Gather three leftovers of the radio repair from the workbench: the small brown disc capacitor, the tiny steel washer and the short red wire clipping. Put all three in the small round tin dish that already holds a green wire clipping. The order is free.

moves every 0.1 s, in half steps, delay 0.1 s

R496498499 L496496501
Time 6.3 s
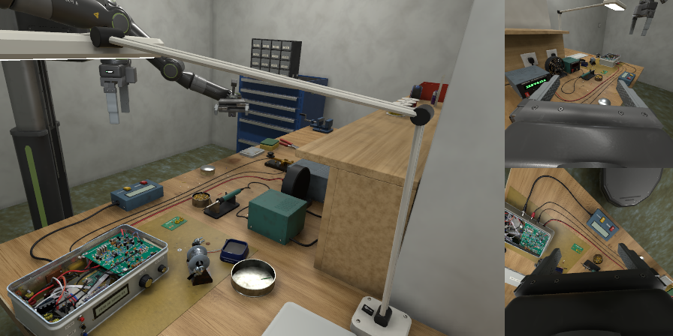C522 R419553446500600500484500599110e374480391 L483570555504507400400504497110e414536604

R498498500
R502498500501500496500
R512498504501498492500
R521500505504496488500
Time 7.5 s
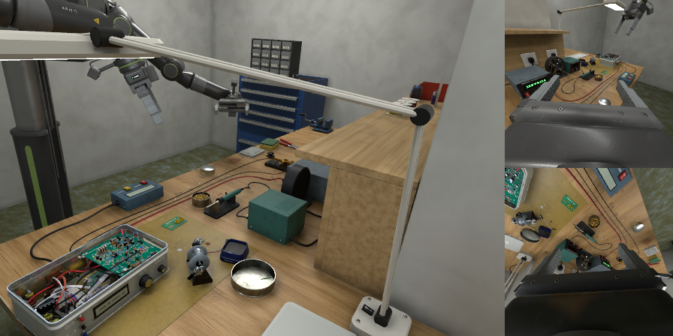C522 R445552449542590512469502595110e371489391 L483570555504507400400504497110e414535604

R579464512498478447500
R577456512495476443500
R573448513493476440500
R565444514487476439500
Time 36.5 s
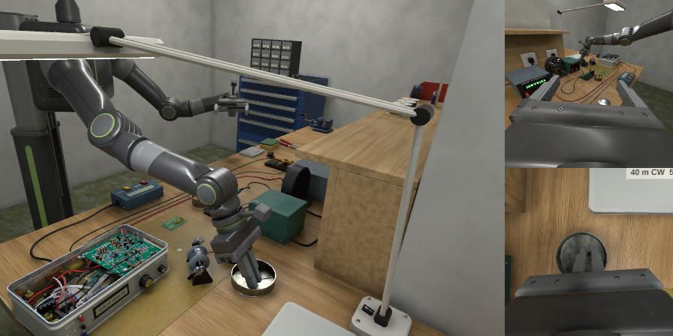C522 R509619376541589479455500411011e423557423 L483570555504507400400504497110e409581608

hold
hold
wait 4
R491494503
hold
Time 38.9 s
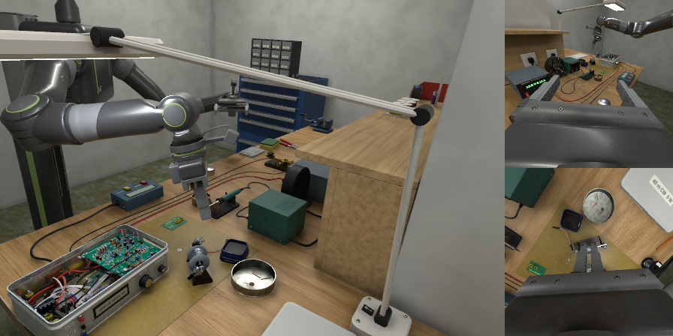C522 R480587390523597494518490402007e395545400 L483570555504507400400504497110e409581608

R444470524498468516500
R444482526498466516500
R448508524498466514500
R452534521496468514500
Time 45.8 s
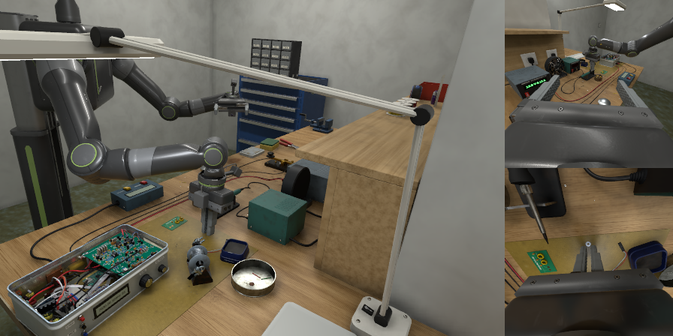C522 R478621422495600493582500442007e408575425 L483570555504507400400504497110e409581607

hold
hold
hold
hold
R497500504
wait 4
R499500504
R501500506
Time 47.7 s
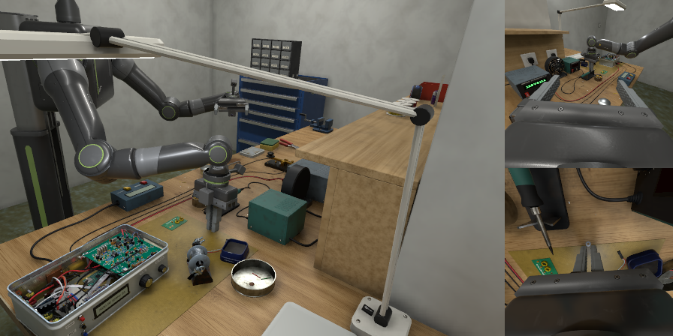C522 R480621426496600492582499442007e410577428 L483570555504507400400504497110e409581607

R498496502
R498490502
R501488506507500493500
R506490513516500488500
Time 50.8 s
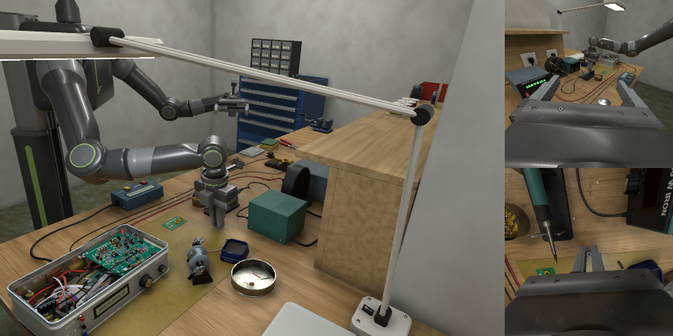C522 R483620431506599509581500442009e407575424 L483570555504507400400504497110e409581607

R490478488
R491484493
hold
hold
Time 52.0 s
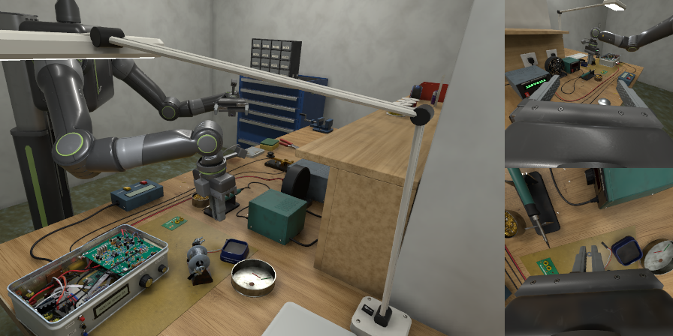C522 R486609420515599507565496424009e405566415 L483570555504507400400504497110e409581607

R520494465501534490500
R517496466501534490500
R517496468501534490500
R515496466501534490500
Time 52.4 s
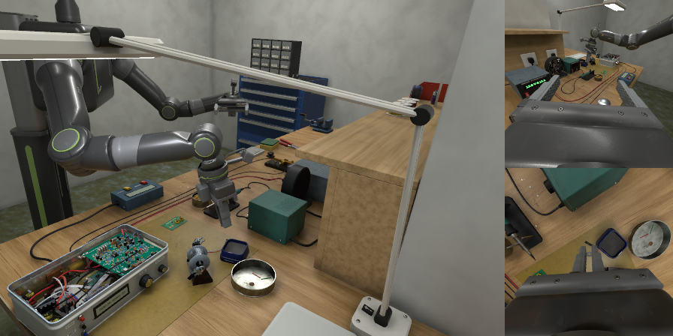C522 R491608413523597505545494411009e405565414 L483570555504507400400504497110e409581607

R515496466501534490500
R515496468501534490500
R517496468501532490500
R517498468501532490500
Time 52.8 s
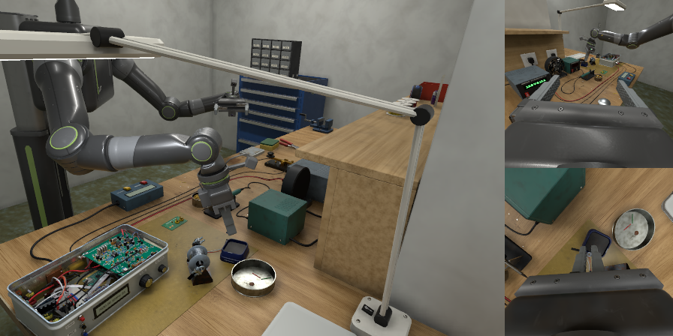C522 R495608405530595499520493402009e405563413 L483570555504507400400504497110e409581608

R515498468501534490500
R515498468501534490500
R515498466501534490500
R516500464501534490500
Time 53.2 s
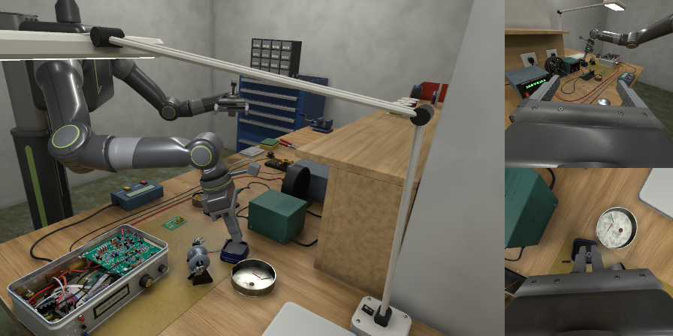C522 R499608398536593492494494400009e406563414 L483570555504507400400504497110e409581608

R518500464501534490500
R518500464501532490500
R518500462501530490500
R516500464501524492500
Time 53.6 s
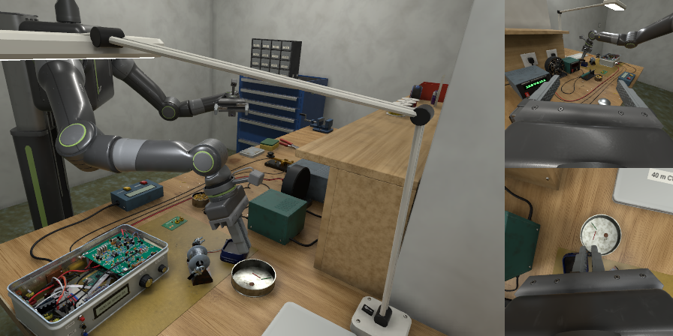C522 R503609389539591484468497405009e410562415 L483570555504507400400504497110e409581608

R515502468501518494500
R512506474
R509510483
R503506492
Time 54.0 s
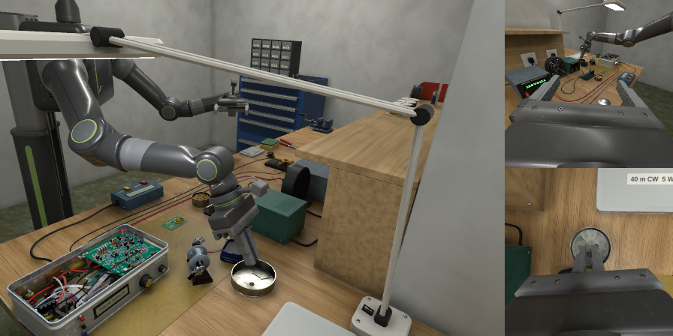C522 R507610381541589480455500410009e415559418 L483570555504507400400504497110e409581608

hold
hold
hold
hold
hold
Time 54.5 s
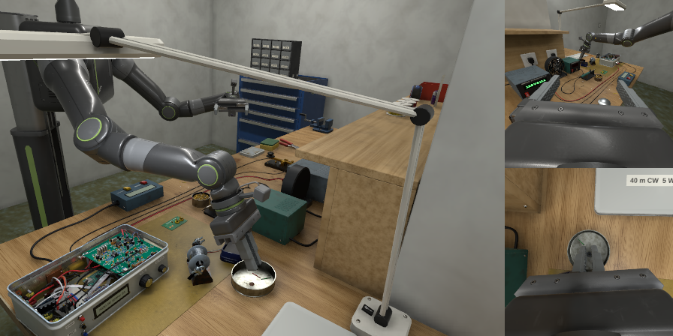C522 R508611380541589480456500410009e417559419 L483570555504507400400504497110e409581608

hold
R495494503
hold
R496496501
R496498501500502500500
hold
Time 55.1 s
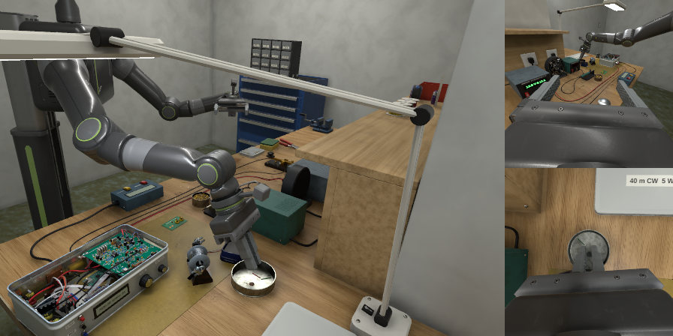C522 R508611380541589480456500410009e417559419 L483570555504507400400504497110e409581608

R501500504
R507504505
R511510506
R513518506
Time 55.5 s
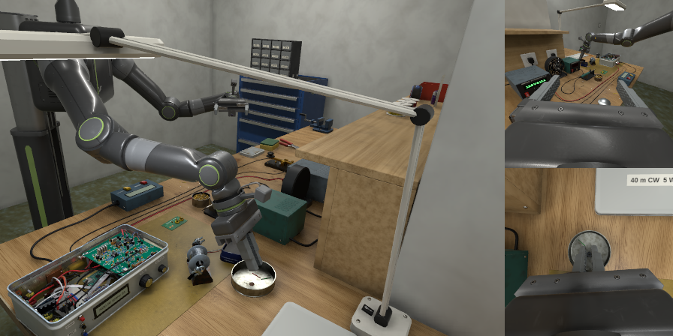C522 R509612380541589480455500411009e419558420 L483570555504507400400504497110e409581608

R511522506
R503520505
R497516504
R495510503 L496498501
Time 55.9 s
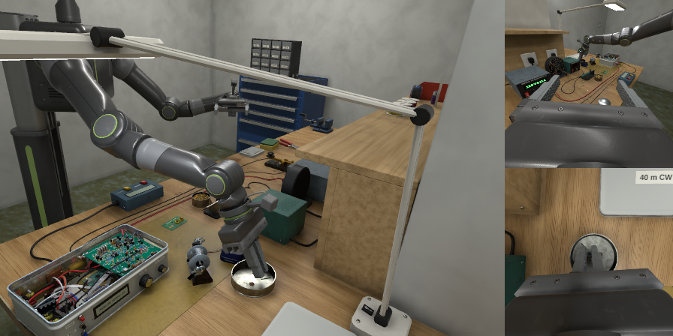C522 R512617381540589480455500411009e424557425 L483570555504507400400504497110e409581608

R495504503500502500507
hold
hold
hold
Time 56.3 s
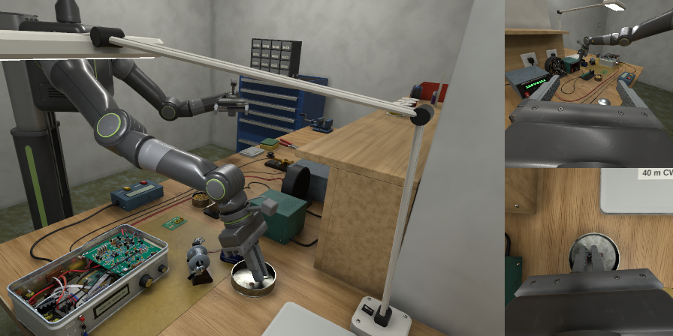C522 R512619381540589479454500411009e425557426 L482570555504507400400504497110e408581608

hold
hold
hold
hold
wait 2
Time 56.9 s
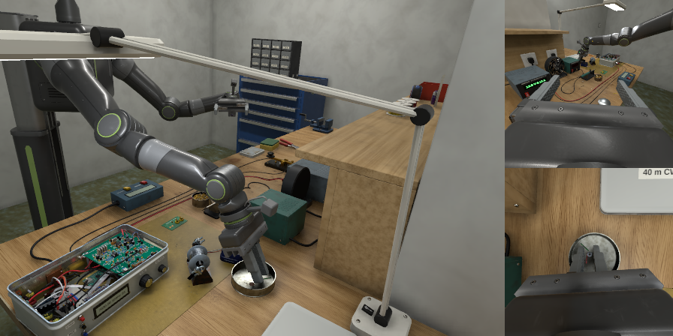C522 R512619381540589479454500411016e425557426 L483570555504507400400504497110e408581608

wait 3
R482478509
R467458515500500498540
R452438521500500498540
R447422526500500500540
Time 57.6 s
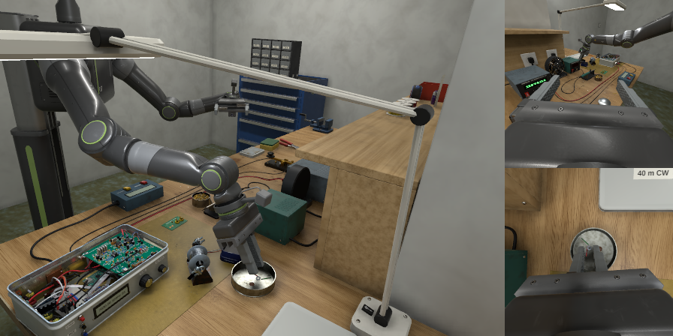C522 R508613383541589479454500411016e418561421 L483570555504507400400504497110e408581608

R447418528500500500540
R449424527500500500540
R454436523502500502540
R461448520502500502540
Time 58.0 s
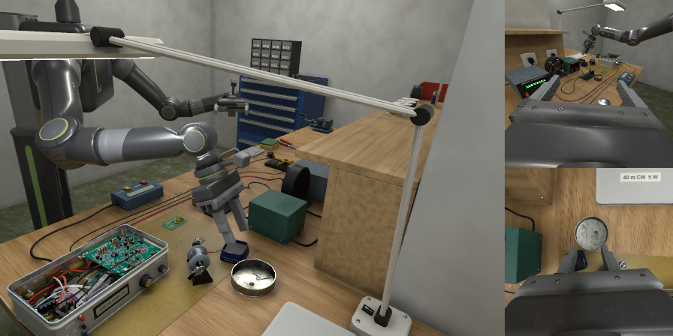C522 R497597389541589479454500411053e403559409 L483570555504507400400504497110e409581608

R469468516500500500540
R478486513500500500536
R487496508
hold
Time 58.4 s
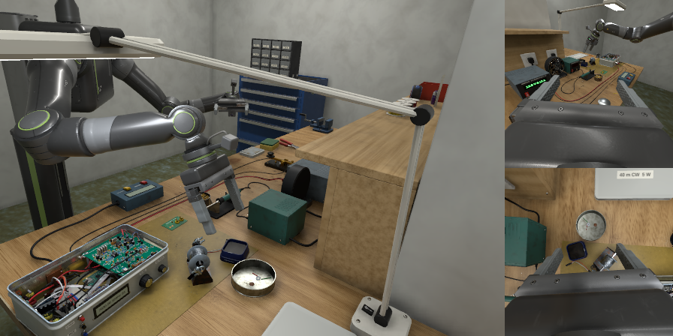C522 R492591392540589479454500411109e397554404 L483570555504507400400504497110e409581608

hold
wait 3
R500498498
hold
hold
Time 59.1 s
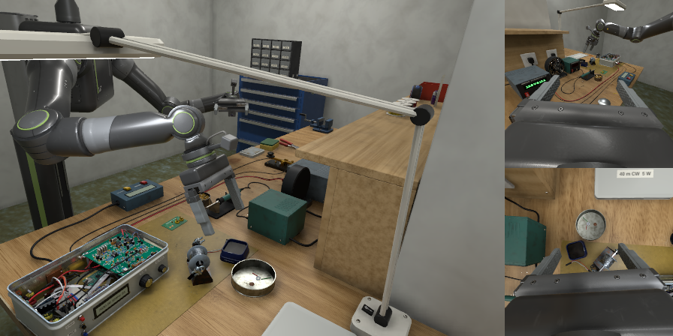C522 R492592391540589479454500411110e397554404 L483570555504507400400504497110e409581608

hold
hold
hold
hold
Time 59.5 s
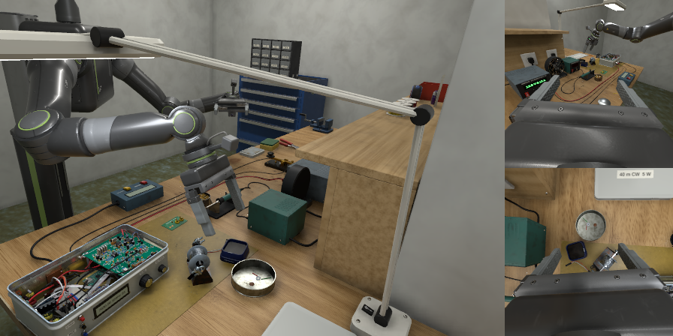C522 R492592391540589479454500411110e397554404 L483570555504507400400504497110e409581608

hold
hold
hold
hold
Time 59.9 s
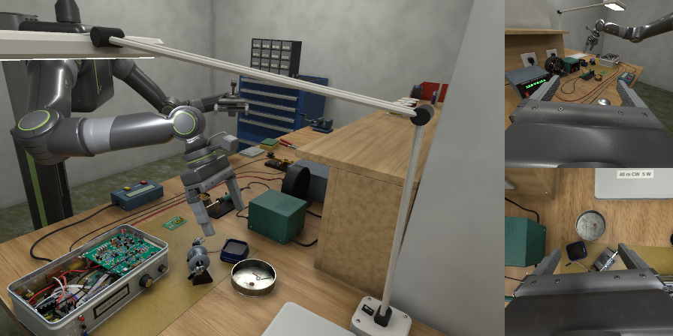C522 R492592391540589479454500411110e397554404 L483570555504507400400504497110e409581608

done
